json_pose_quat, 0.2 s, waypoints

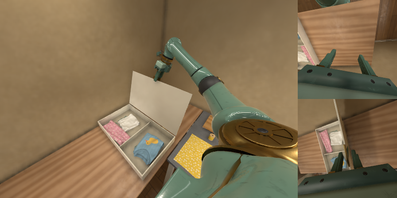R 530 -510 368, 28 21 -93, 7 -98 -20, 26. L 407 254 301, 7 -10 -99, 27 96 -8, 70. Base. Head -42 36. Camera 111 -59 650, 60 -54 -59, -67 -74 0
{"right": {"position": [0.530, -0.510, 0.368], "rotation": [0.106, -0.983, -0.019, -0.147], "gripper": 0.026}, "left": {"position": [0.407, 0.254, 0.301], "rotation": [0.042, 0.136, 0.989, -0.044], "gripper": 0.070}, "base": [0.000, 0.000, 0.000], "head": [-0.732, 0.630]}

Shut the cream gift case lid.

{"right": {"position": [0.529, -0.503, 0.369], "rotation": [0.103, -0.984, -0.019, -0.144], "gripper": 0.019}}
